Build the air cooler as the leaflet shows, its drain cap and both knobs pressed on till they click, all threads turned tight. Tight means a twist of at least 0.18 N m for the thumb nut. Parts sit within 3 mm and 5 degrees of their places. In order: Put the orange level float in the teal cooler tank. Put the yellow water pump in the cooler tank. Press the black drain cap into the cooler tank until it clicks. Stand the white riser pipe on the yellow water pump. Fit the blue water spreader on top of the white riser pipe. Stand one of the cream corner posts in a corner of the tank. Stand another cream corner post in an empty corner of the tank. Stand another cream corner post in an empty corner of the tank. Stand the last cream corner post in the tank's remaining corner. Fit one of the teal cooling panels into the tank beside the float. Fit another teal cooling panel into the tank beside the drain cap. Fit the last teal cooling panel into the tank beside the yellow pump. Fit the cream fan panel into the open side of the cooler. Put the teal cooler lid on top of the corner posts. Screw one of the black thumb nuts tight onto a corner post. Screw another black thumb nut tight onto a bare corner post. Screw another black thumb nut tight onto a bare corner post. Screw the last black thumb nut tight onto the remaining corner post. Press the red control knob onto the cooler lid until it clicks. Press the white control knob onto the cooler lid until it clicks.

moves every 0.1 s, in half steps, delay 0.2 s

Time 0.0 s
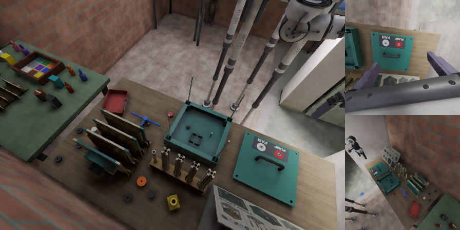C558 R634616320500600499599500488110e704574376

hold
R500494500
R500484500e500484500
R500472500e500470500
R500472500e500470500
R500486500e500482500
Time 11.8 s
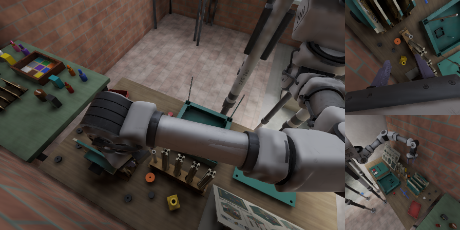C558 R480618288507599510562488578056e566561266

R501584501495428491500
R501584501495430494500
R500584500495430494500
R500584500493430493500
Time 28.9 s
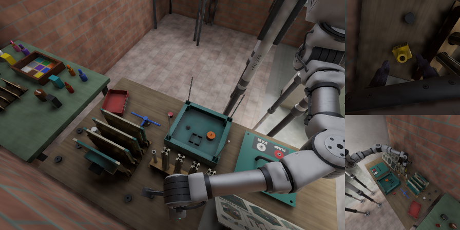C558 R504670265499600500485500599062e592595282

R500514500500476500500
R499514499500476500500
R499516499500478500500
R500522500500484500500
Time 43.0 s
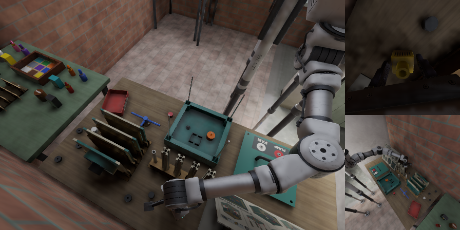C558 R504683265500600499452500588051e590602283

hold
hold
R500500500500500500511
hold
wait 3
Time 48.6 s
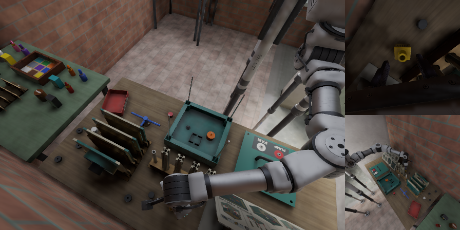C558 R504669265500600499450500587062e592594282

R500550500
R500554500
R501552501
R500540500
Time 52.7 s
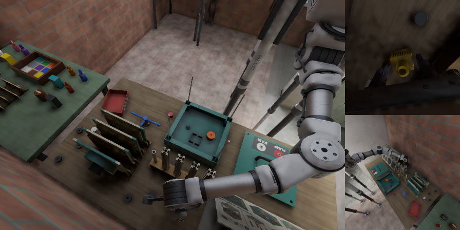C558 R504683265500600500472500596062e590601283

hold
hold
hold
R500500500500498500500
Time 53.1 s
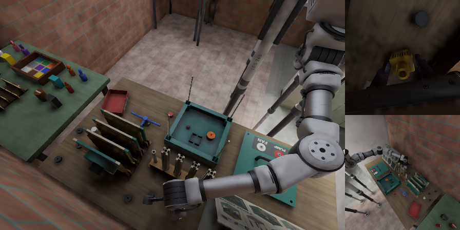C558 R504683265500600500472500596046e590602284

R500500500500498500492
hold
hold
R500480500
R500456500
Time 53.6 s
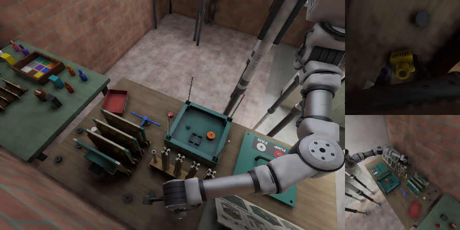C558 R504683265500600500471500596045e590602284

R500422500
R500400500
R500386500
R500384500
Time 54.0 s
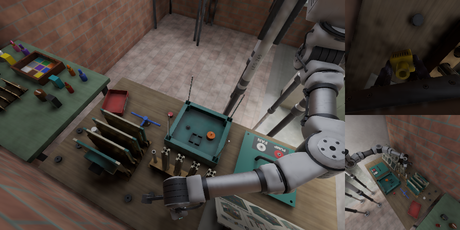C558 R504670265499600500471500596045e592594282

R500382500
R501382501
R505384509500496500500
R509388519500492500500
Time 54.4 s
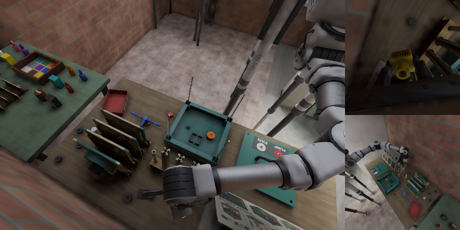C558 R504645265499600500471500596045e593581282

R517398542500486500500
R526414563500478500500
R536440584499470499500
R541466598501466499500e540468499
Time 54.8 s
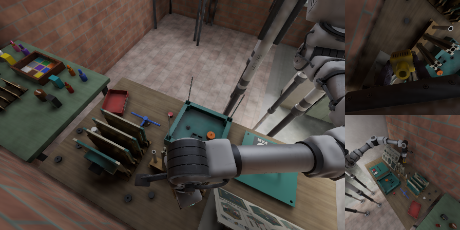C558 R507624274499600500462500592045e598569283

R543490607501464499500e538480497
R545508608501462499500
R545514608500462500500
R545520608500462500500
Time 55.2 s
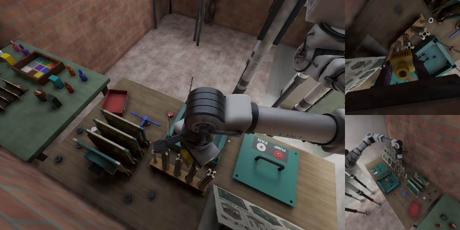C558 R517621298500600499437500577045e606563283

R544530604501464499500e510504496
R541540601503466500500e502528490
R537558594503468500500e490530493
R533572584500470500500e483522496
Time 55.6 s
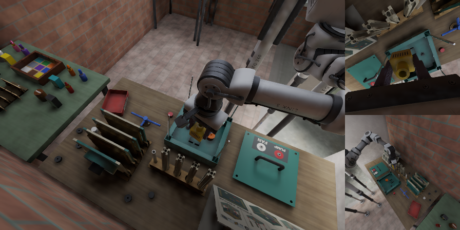C558 R526628319499600500419499559045e609563282

R527588565500478500500e479524498
R519600548500484500500e475536496
R512610527501490499500
R506612516500494500500
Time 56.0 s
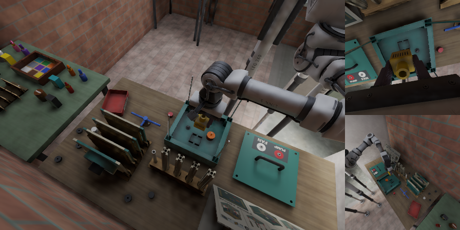C558 R530644331499600499412500547045e605569281

R503610506
R500602503
R500578500
R500554500
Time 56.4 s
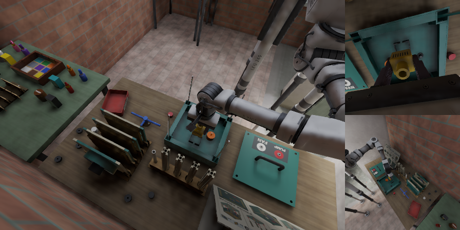C558 R531670333500600500411500545045e599581280

R500526500
hold
hold
hold
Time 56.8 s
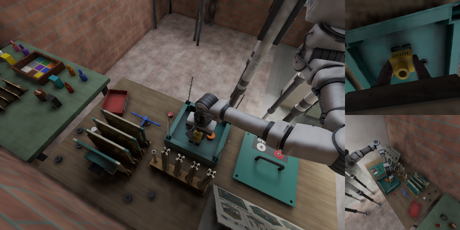C558 R531675333499600499411500545045e598585280

hold
hold
R500498497
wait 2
R500498500
hold
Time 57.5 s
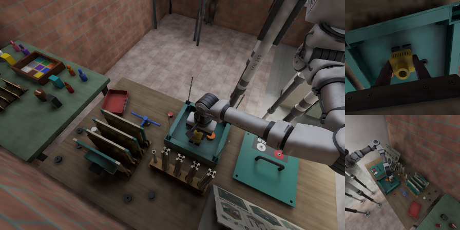C558 R531675333499600499411500545045e598585280

hold
R499500501503500500500
R499504501
R500508500
R500510500
R500512500
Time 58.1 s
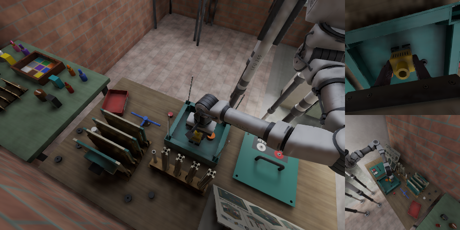C558 R531676333499600501411499545045e598585280

R500512500
R500512500
R500510500501500501500
R500510500
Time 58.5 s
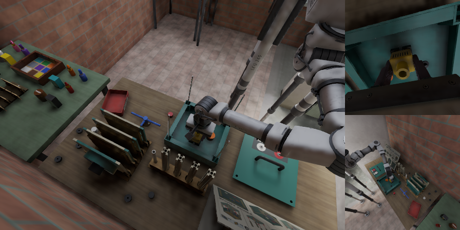C558 R531678332499600501411499545045e598587280

R500510500
R500510500
R500510500
R500510500
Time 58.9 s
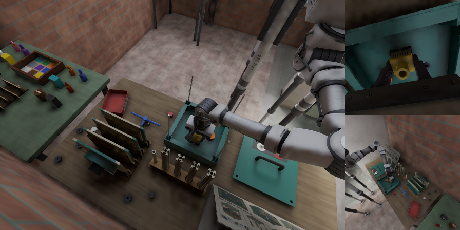C558 R531681333499600501411498545045e598589280

R500508500
R500506500
R500508500
R500512500
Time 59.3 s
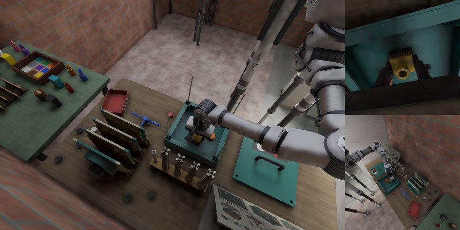C558 R531682333499600501411499545045e597589280

R500500500500500500500
hold
hold
hold
hold
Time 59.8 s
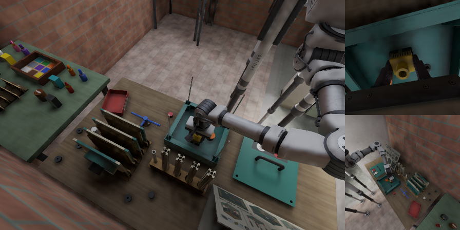C558 R531682332499600501411499545045e597589280

hold
R500500500500500500513
hold
hold
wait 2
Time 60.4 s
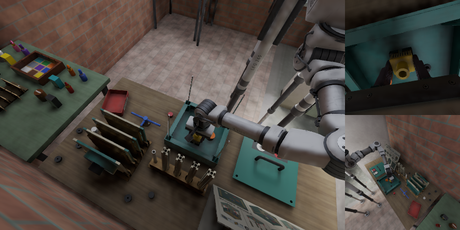C558 R531682332499600501411499545052e597589280

hold
R500494500
R500476500
R499450499
R500424497
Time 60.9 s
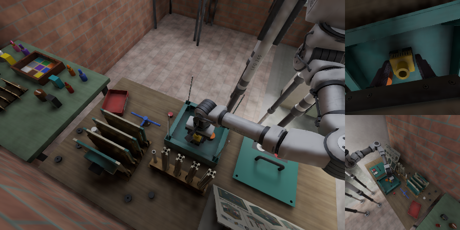C558 R531681333499600501411499545058e598588280

R501404499
R501394499
R500390500
R500388500
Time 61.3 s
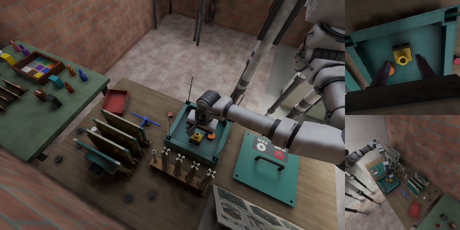C558 R531664332499600501411498545058e602577280

R500390500499500499500
R500394500
R500408500
R500432500
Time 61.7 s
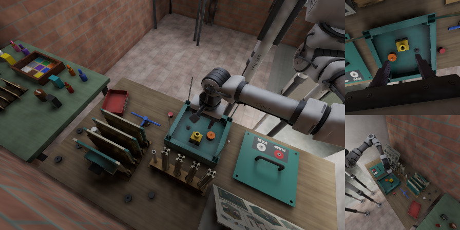C558 R531641332499600500411499545058e606565282

R500456500
R499480499
hold
hold
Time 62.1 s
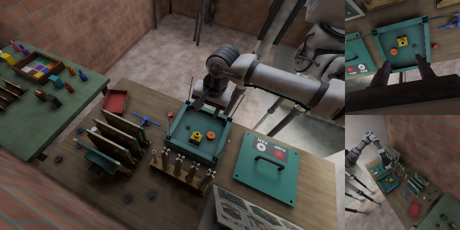C558 R531628332499600500411499545058e607560283

hold
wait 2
R501500501
hold
hold
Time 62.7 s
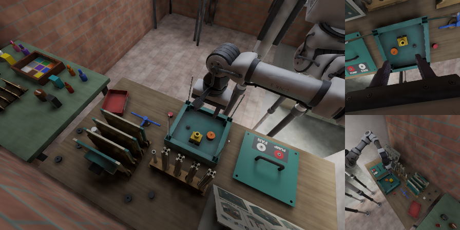C558 R531628333499600500411499545058e607560283

hold
B502499500
B511493500
B525484501
B538476501
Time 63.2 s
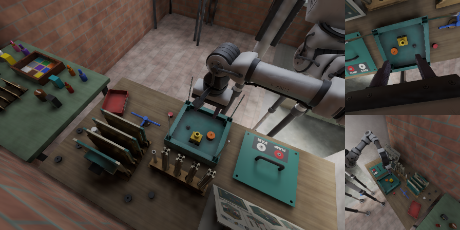C558 R530627332499600500411499545058e606560283

R494506497 B545473501
B543474500
B534479501
B520487500
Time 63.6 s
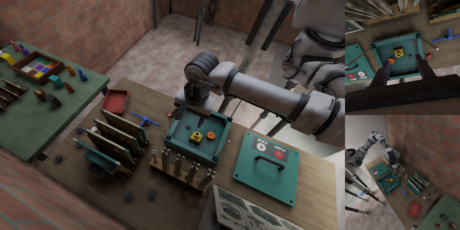C558 R513628321499600500410499544058e589560272

hold
hold
hold
hold
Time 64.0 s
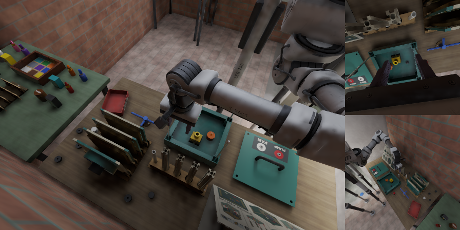C558 R508628318499600500410499544058e584560269

hold
hold
hold
R500480500e500510497
